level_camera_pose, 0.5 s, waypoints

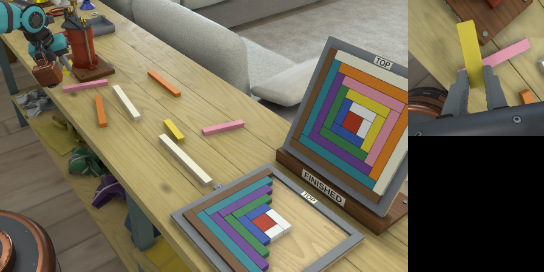R -466 632 1227, 19 91 36, 96 -25 11, 20. Base. Camera 719, -1 60 80, 100 1 0
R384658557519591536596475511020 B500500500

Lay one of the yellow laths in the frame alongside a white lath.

R420658516522593530597482487000
